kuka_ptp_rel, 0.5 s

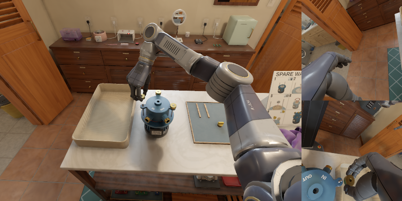R joints 12 91 -78 40 119 -107 -98, 526 -56 245, 0 0 -100, -70 72 0, 20, tips 15 27 124, 24 61 125, 7 63 126, -10 43 55, -22 42 51. L joints 95 86 -58 113 76 -91 33, 378 441 308, 0 0 -100, -94 -35 0, 96, tips 15 12 123, 21 -106 124, 4 -106 125, -13 -107 122, -28 -104 102. Torso joints 631. Base. Head -12 45. Camera 101 -3 641, 70 -15 -70, -21 -98 1

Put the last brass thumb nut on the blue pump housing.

R: PTP_REL {A1 2.09, A2 -3.13, A3 -0.15, A4 4.37, A5 -1.51, A6 2.58, A7 0.53}
R: GRIP(4.7)
R: SET_middle({middle_x 0.0, middle_y -1.0, middle_z -0.5})
